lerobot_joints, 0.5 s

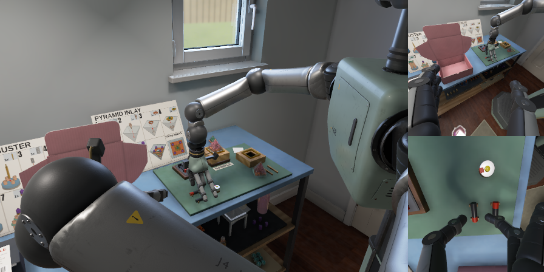R joints 72 49 -92 89 -74 -12 -1, 522 -308 54, 0 0 -100, -65 76 0, 33, tips 0 -26 145, 23 103 129, 0 24 146, -23 103 129. L joints 75 63 -55 89 -71 41 136, 579 236 418, 13 -86 -49, -99 -15 0, 126, tips 0 76 145, 23 -74 147, 0 -74 147, -23 -74 147. Torso joints 871. Base. Camera 378 642 750, 11 -89 -44, -99 -13 2
{"right_j1.pos": 72.1, "right_j2.pos": 49.0, "right_j3.pos": -92.1, "right_j4.pos": 89.4, "right_j5.pos": -74.1, "right_j6.pos": -11.8, "right_j7.pos": -1.3, "right_grip.pos": 26, "right_thumb_x.pos": 0.0, "right_thumb_y.pos": -26.4, "right_thumb_z.pos": 144.7, "right_index_x.pos": 23.0, "right_index_y.pos": 102.8, "right_index_z.pos": 129.1, "right_middle_x.pos": 0.0, "right_middle_y.pos": 24.5, "right_middle_z.pos": 146.5, "right_ring_x.pos": -23.0, "right_ring_y.pos": 102.8, "right_ring_z.pos": 129.1, "left_j1.pos": 74.9, "left_j2.pos": 63.5, "left_j3.pos": -55.1, "left_j4.pos": 89.2, "left_j5.pos": -71.2, "left_j6.pos": 41.4, "left_j7.pos": 136.5, "left_grip.pos": 100, "left_thumb_x.pos": 0.0, "left_thumb_y.pos": 75.7, "left_thumb_z.pos": 144.9, "left_index_x.pos": 23.0, "left_index_y.pos": -74.1, "left_index_z.pos": 146.5, "left_middle_x.pos": 0.0, "left_middle_y.pos": -74.1, "left_middle_z.pos": 146.5, "left_ring_x.pos": -23.0, "left_ring_y.pos": -74.1, "left_ring_z.pos": 146.5, "t1.pos": 870.9, "forward.pos": 0.0, "left.pos": 0.0, "turn_left.pos": 0.0}

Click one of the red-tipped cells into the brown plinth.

{"right_j1.pos": 70.0, "right_j2.pos": 47.1, "right_j3.pos": -92.9, "right_j4.pos": 85.3, "right_j5.pos": -71.8, "right_j6.pos": -11.9, "right_j7.pos": -3.2, "right_grip.pos": 14, "right_thumb_x.pos": 0.0, "right_thumb_y.pos": -19.1, "right_thumb_z.pos": 144.6, "right_index_x.pos": 23.0, "right_index_y.pos": 102.3, "right_index_z.pos": 129.7, "right_middle_x.pos": 0.0, "right_middle_y.pos": 15.1, "right_middle_z.pos": 146.5, "right_ring_x.pos": -23.0, "right_ring_y.pos": 102.1, "right_ring_z.pos": 128.6, "left_j1.pos": 74.8, "left_j2.pos": 63.5, "left_j3.pos": -55.1, "left_j4.pos": 89.3, "left_j5.pos": -71.2, "left_j6.pos": 41.4, "left_j7.pos": 136.5, "left_grip.pos": 100, "left_thumb_x.pos": 0.0, "left_thumb_y.pos": 75.7, "left_thumb_z.pos": 144.9, "left_index_x.pos": 23.0, "left_index_y.pos": -74.1, "left_index_z.pos": 146.5, "left_middle_x.pos": 0.0, "left_middle_y.pos": -74.1, "left_middle_z.pos": 146.5, "left_ring_x.pos": -23.0, "left_ring_y.pos": -74.1, "left_ring_z.pos": 146.5, "t1.pos": 870.9, "forward.pos": -0.1, "left.pos": 0.1, "turn_left.pos": 0.0}
